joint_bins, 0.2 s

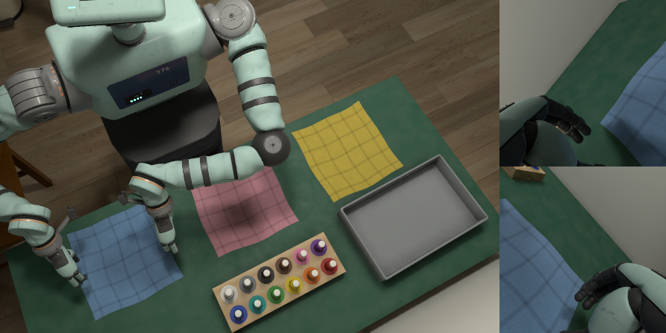R joints -10 63 5 135 63 -80 60, 369 -357 74, 0 1 -100, 100 0 0, 36, tips 13 15 104, 18 64 105, 3 64 105. L joints 83 11 -79 101 75 -117 138, 404 -122 93, 0 0 -100, -99 11 0, 36, tips 12 -15 104, 18 -63 106, 4 -64 105. Torso joints 226. Base. Camera 682 -45 1152, -32 17 -93, 45 89 1

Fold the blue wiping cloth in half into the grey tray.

126 121 122 122 118 136 120 116 128 128 128 128 128 128 128 128 128 127 106 119 113 133 113 157 113 128 128 128 128 128 128 128 128 128 128 128 128 128
